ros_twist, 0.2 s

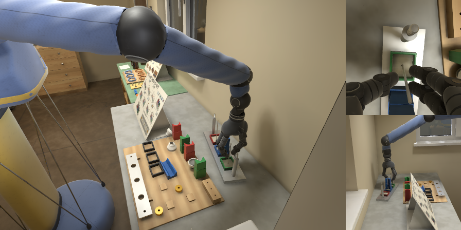R 909 -483 838, -6 -3 -100, -97 23 5, 15, tips 0 -19 176, 15 19 178, -15 18 178. Base. Camera 462 -1011 1471, 27 79 -54, 94 -34 -4

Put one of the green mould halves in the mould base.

twist: {linear: {x: -0.002, y: 0.004, z: 0.076}, angular: {x: 0.00, y: 0.00, z: 0.00}}
gripper: {position: 0.020}
thumb: {thumb_x: 0.000, thumb_y: -0.022, thumb_z: 0.000}
index: {index_x: 0.000, index_y: 0.020, index_z: 0.000}
middle: {middle_x: 0.000, middle_y: 0.022, middle_z: 0.000}
cmd_vel: {linear: {x: 0.000, y: 0.000}, angular: {z: 0.00}}
